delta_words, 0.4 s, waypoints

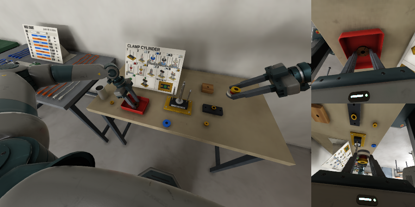R 352 341 339, -71 67 21, -28 0 -96, 47. L -136 561 448, 36 93 -10, 28 0 96, 47. Base. Head 16 51. Camera 582, 0 78 63, 100 0 0

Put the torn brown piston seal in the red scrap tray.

R right 0 close 10 L left 1 down 1 tipaway 0 open 13 B500500500 E500500
